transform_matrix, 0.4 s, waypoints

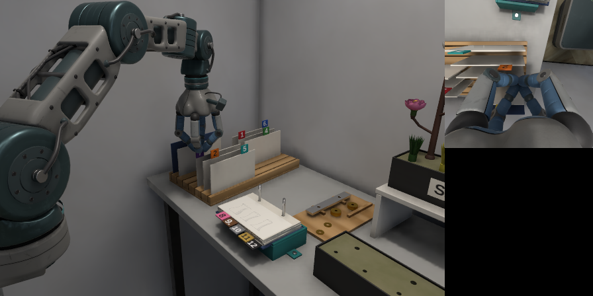R 666 212 141, 0 1 -100, -74 68 1, 5, tips 0 -13 154, 11 0 153, 0 11 153, -11 0 153. Base. Camera 205 -506 471, 56 75 -37, 79 -61 -2
matrix: -0.678 -0.735 -0.001 0.666 -0.735 0.678 0.008 0.212 -0.005 0.006 -1.000 0.141; gripper: 0.005; thumb: 0.000 -0.013 0.154; index: 0.011 0.000 0.153; middle: 0.000 0.011 0.153; ring: -0.011 0.000 0.153
base: 0.000 0.000 0.000

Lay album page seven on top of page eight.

matrix: -0.679 -0.734 -0.001 0.666 -0.734 0.679 0.002 0.211 -0.001 0.002 -1.000 0.134; gripper: 0.008; thumb: 0.000 -0.016 0.155; index: 0.012 0.000 0.153; ring: -0.010 0.000 0.153
base: 0.000 0.000 -0.001
